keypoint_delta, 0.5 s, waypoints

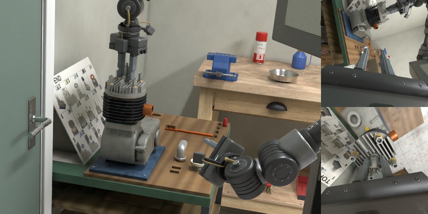R -73 419 1602, 0 100 0, 83 0 -55, 28. L 153 512 1263, -35 9 93, 47 -84 26, 30. Base. Camera 1542, 2 31 95, 100 -8 0

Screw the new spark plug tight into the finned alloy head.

R500499500524501487475501515 L500500500 B500500500
